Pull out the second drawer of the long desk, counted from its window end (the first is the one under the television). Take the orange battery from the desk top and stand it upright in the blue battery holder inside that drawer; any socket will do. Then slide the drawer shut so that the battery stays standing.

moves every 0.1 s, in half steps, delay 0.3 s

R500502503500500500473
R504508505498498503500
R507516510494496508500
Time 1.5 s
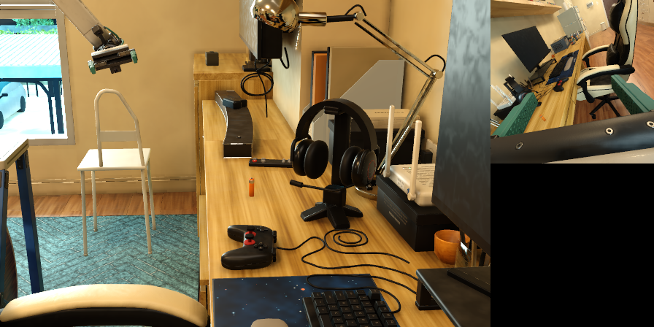C518 R407559660525509404405522477110

R513528517489492515500
R518538523486488519500
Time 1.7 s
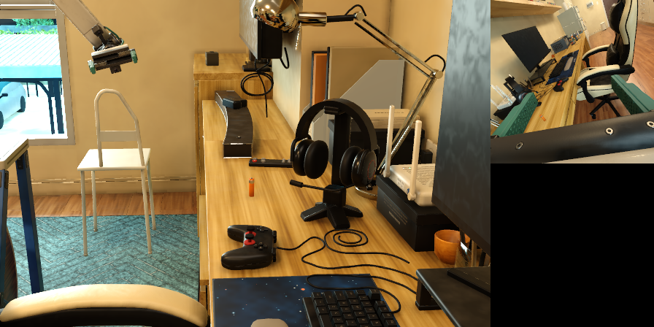C518 R407559661526509404405522477110

R523546529484486523500
R525550530481484526500
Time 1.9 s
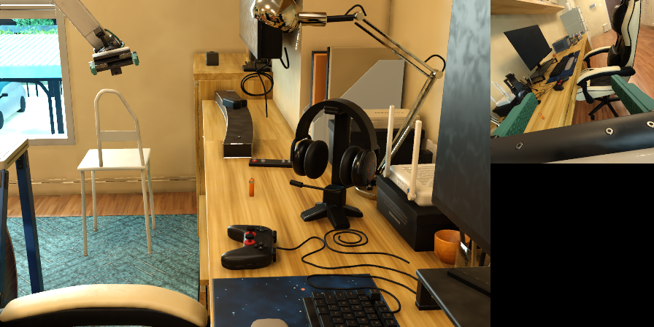C518 R408561662527507404405518474107

R527554532480484525500
R527554534480484525500
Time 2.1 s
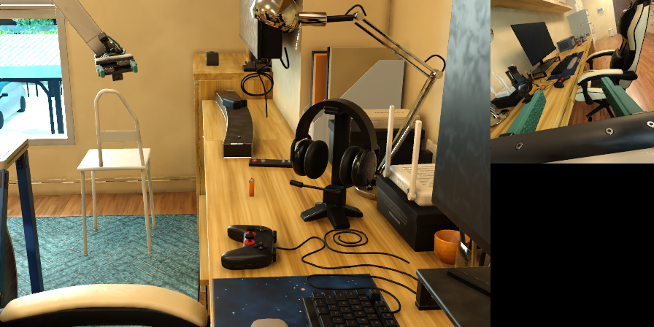C518 R411566664532504405405508469083

R527556534478484526500
R528556533478484526500
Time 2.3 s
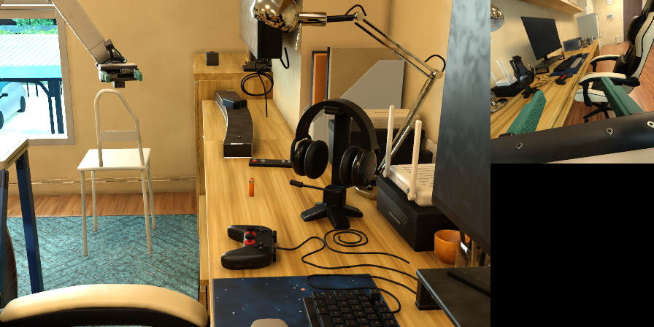C518 R413571667537501407407496463083

R530558534480484525500
R529558535478484524500
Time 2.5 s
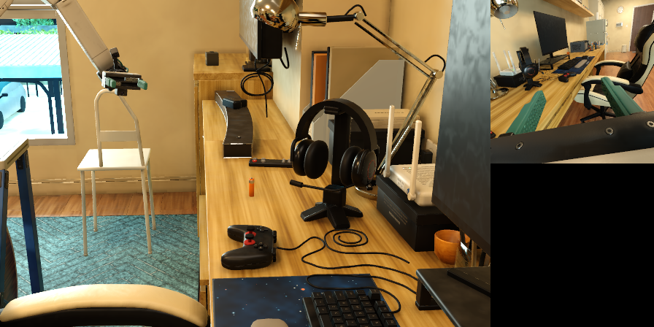C518 R417577671542497410410484458083

R527558537478484524500
R529560538478484524500
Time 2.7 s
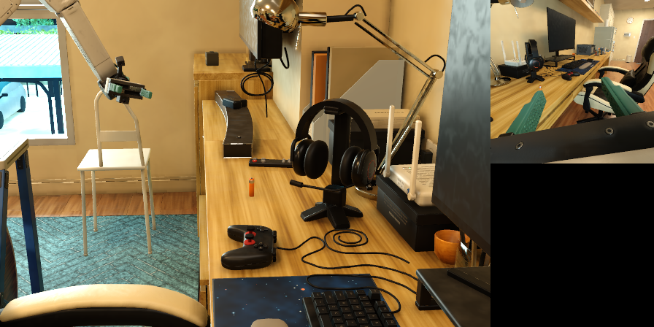C518 R420583674548494413415472455083

R532562538478484524500
R532566538475486524500
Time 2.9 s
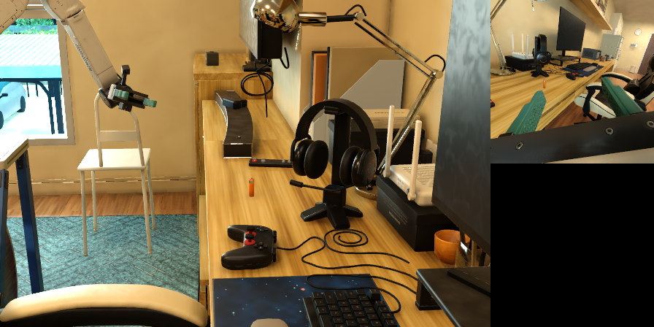C518 R423589678554492416421460453083

R531566539475486521500
R532568541475484521500
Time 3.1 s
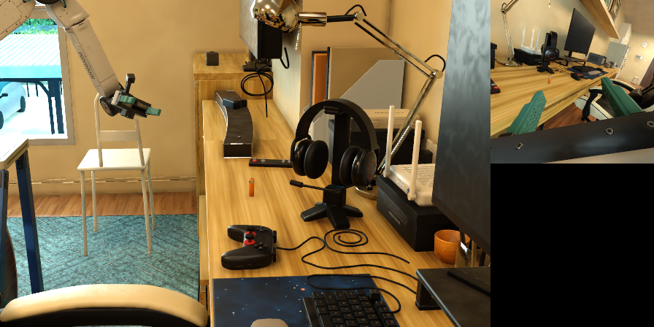C518 R426596682559490420428449453083

R532568541475484521500
R533570543475484521500
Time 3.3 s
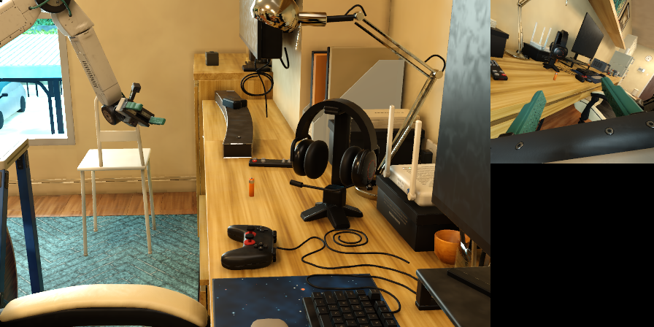C518 R430603686564488424435439455083

R534572545473484520500
R534574545472484519500
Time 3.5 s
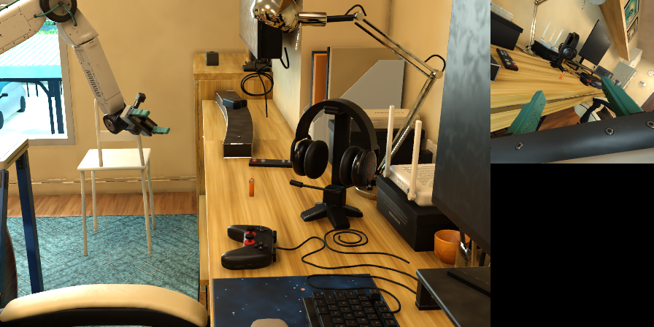C518 R434610690570487429443430457083

R536576546473484517500
R536578549471484516500
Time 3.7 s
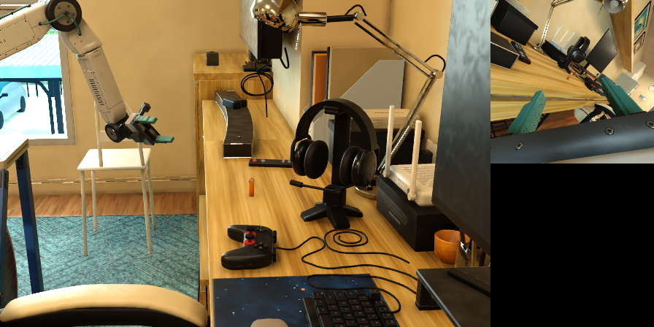C518 R437617695575486435452421462083

R536582549469486515500
R538584550471486513500
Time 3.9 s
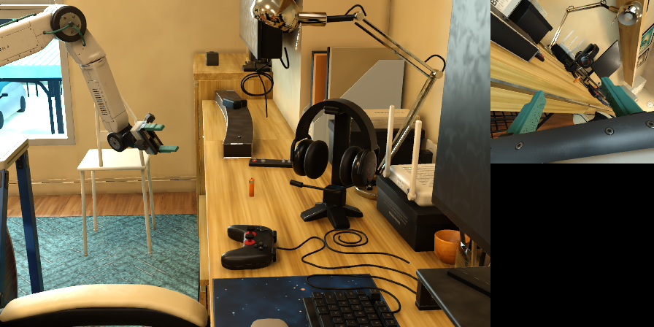C518 R441625700579485441460414468083

R539584553470484511500
R540586554469484509500
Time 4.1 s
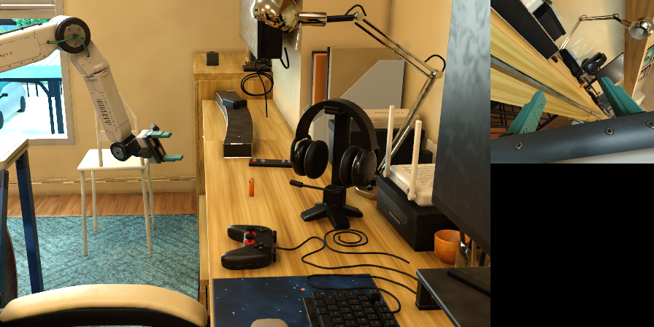C518 R445634705583483447466409476083

R538584550469486505500
R533576546473488503500
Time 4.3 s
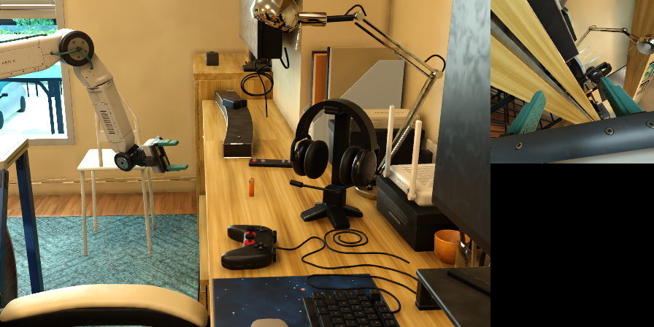C518 R450643710586482453472405485083

R527562537479490502500
R520544527486492499500
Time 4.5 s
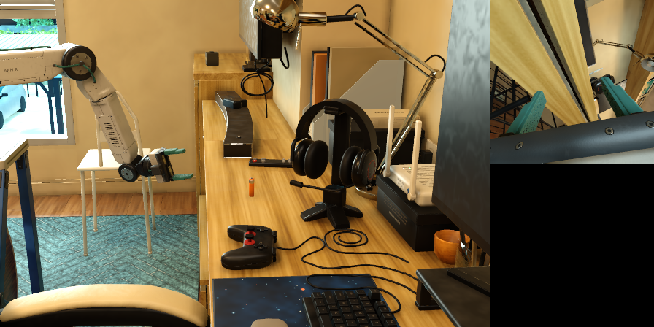C518 R454652716589479460475403495083

R513526517491494499500
hold
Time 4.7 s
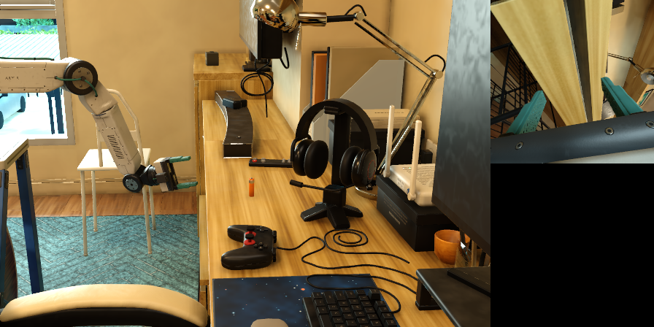C518 R457659720591476466476403504083

hold
hold
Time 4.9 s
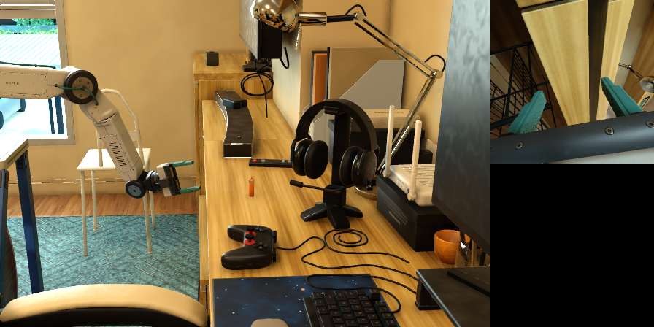C518 R459663723592474469476403508083

hold
R500506503
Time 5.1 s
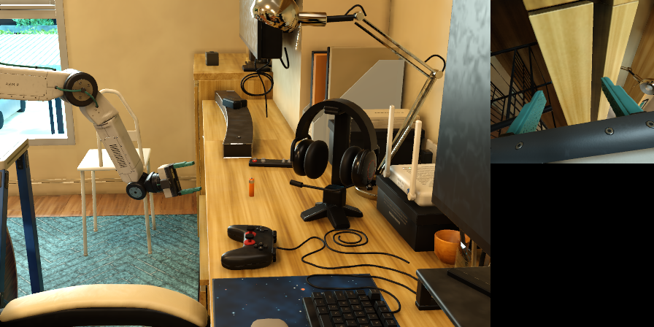C518 R460664723592474470475403508083

hold
R500506503
hold
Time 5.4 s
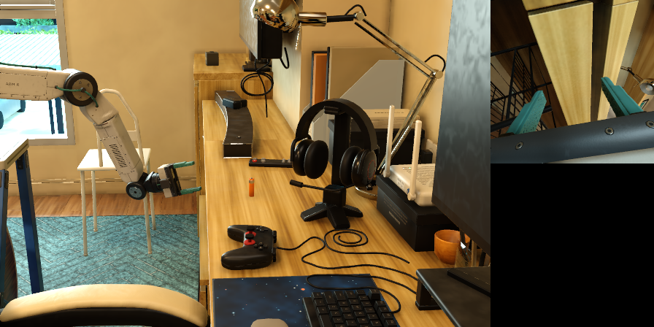C518 R460664723592474470475403508083

hold
R504502501
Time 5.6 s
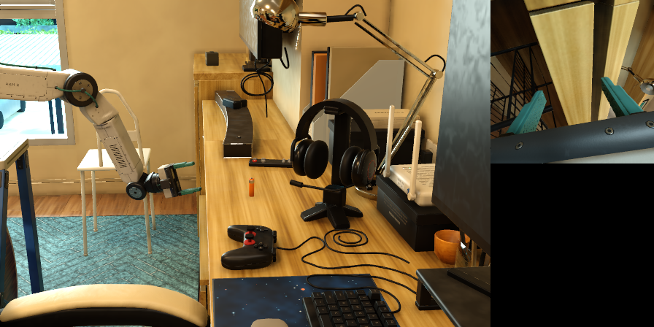C518 R460664723592474470476403508083

R516496499
R530492497
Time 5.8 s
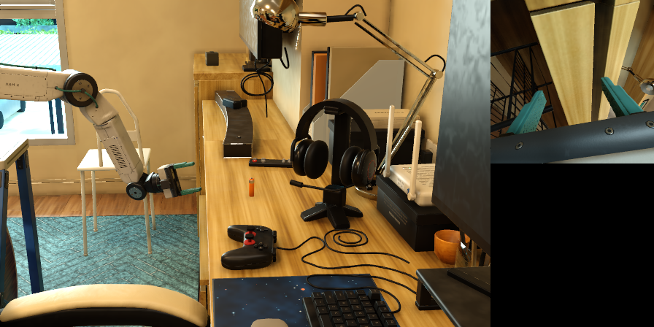C518 R460664723592474470476403508083

R539490494
R539492491
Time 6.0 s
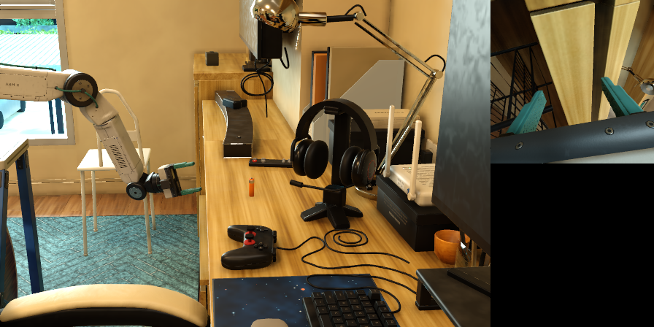C518 R460664723592474470475403508083

R536492491
R531496491
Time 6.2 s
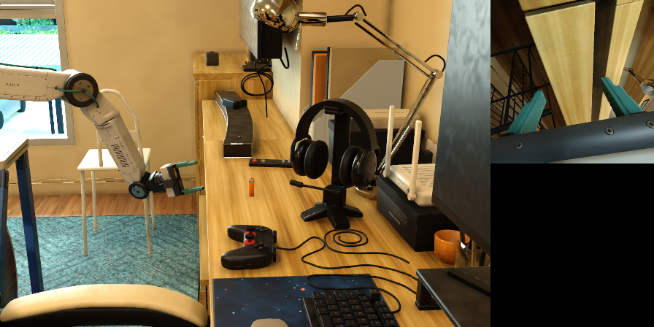C518 R463663723592474470475403508083

R518498496
hold
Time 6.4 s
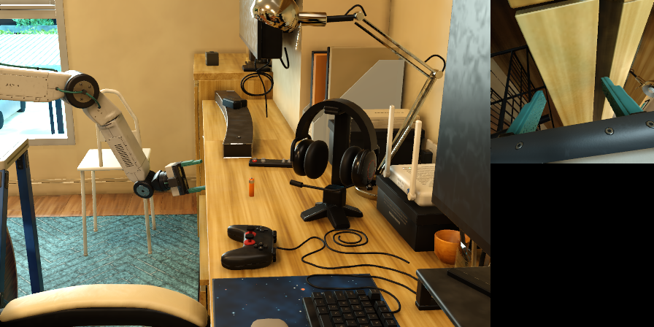C518 R467661721592474470475403508083

hold
R500504503500500500460
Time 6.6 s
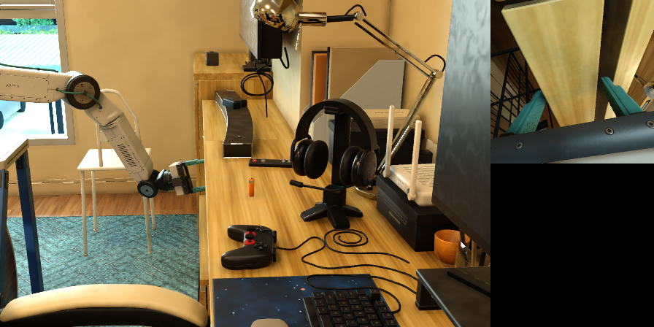C518 R471660720592474470476403508083

R500504503500500500460
R500504503500500500460
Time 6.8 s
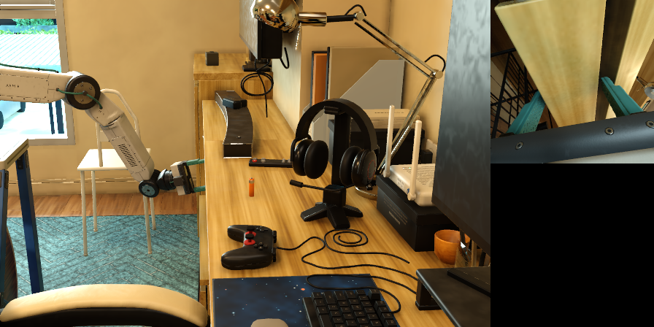C518 R471660720592474470476403508083

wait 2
R502502501500500500490
R499502502500500500490
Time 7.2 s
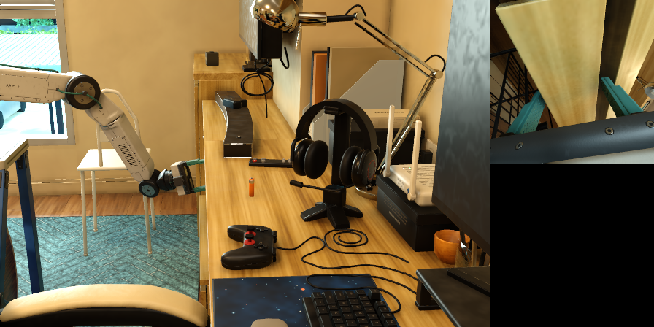C518 R471660720592474470476403508083

R490498500500500500490
R476494500
R455494497498502499500
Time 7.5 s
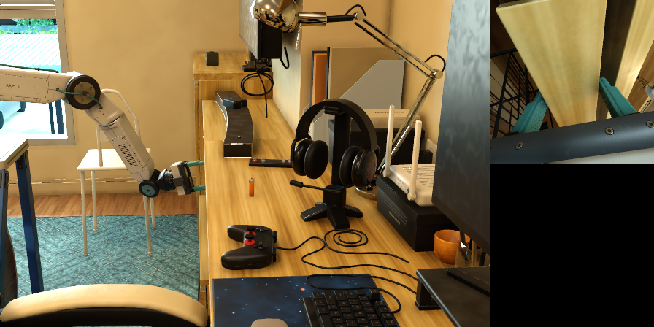C518 R472660720592474470476403508074

R438494497
R421494497
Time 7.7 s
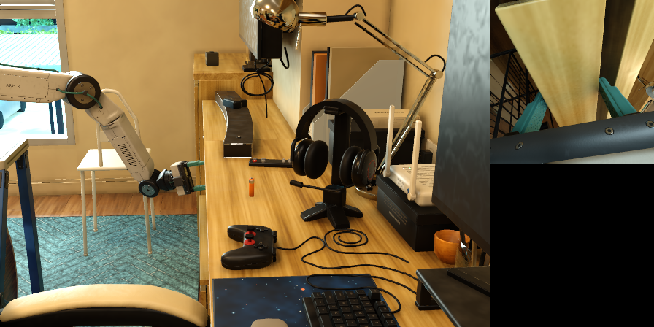C518 R471660720592475470476403507074

R406494496
R402494496
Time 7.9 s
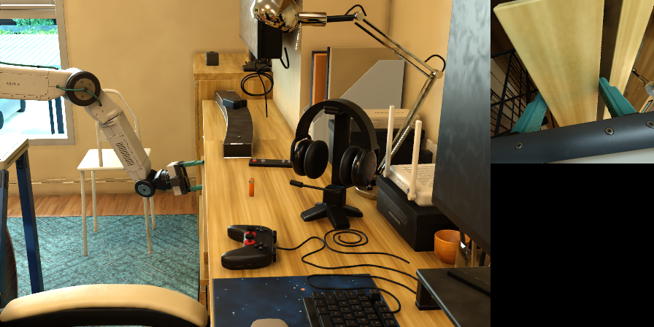C518 R467660720592475471476403506074

R402494496
R401494497
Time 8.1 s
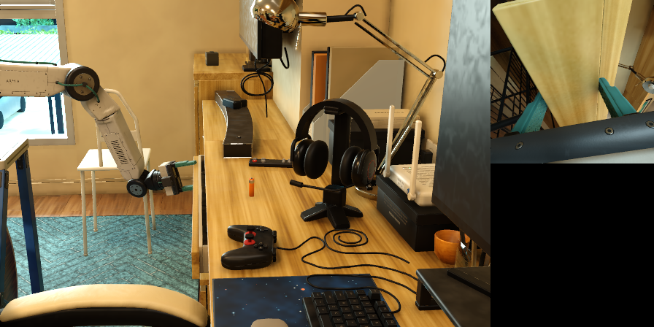C518 R459660719592475470476403506074

R401494497
R401494497
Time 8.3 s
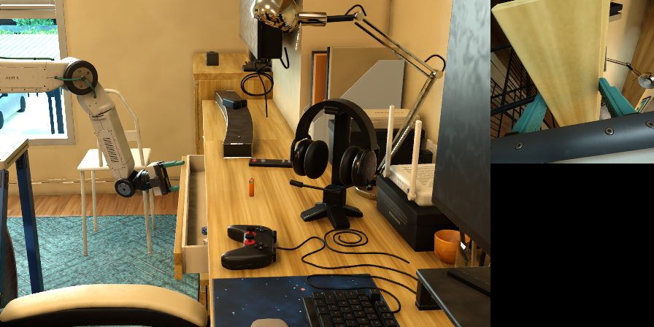C518 R449660718592475470476403505074

R400494499
R398494498
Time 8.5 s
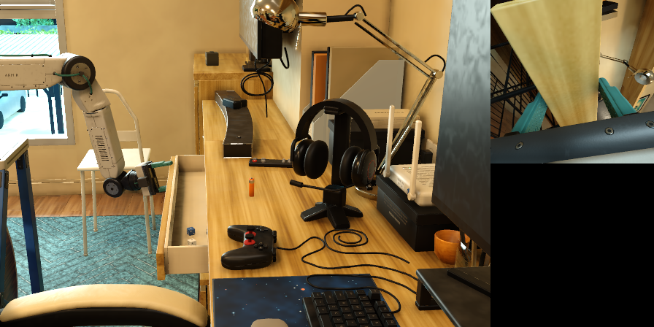C518 R438660717592475470476403505073

R400494499
R400494499
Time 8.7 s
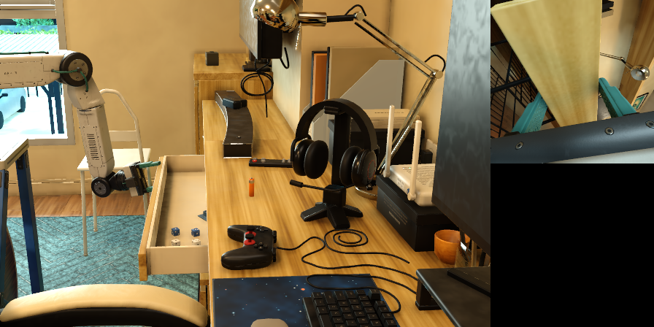C518 R428660717592476470476403505073

R400494499
R403494501
